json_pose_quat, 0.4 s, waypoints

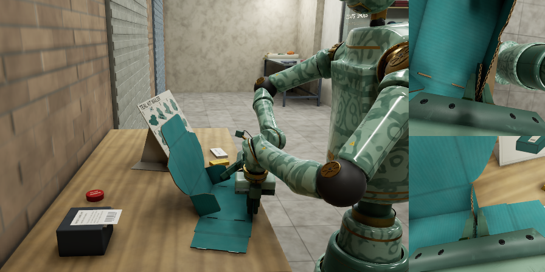R 473 -127 48, 76 -5 -64, -7 -100 -1, 5. L 389 84 27, 1 -25 -97, -100 1 -1, 8. Base. Camera 476 1043 525, 6 -96 -27, -100 -6 0
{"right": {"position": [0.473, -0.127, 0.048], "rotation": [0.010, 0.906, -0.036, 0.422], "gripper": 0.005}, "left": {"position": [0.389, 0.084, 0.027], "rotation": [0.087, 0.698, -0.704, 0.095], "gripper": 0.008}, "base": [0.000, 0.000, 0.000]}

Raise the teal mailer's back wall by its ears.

{"right": {"position": [0.473, -0.126, 0.042], "rotation": [0.009, 0.908, -0.033, 0.418], "gripper": 0.006}, "left": {"position": [0.390, 0.083, 0.026], "rotation": [0.086, 0.700, -0.703, 0.095], "gripper": 0.000}}
